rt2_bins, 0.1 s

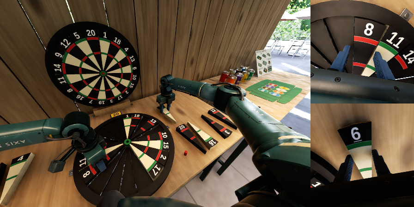R 594 -276 832, 0 0 -100, 18 -98 0, 42. L 371 111 848, -1 3 -100, 88 48 0, 52. Base. Camera 112 -30 1274, 76 -28 -59, -34 -94 0

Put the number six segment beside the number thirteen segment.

0 127 128 140 128 128 125 172 128 129 136 128 128 130 135 128 128 128
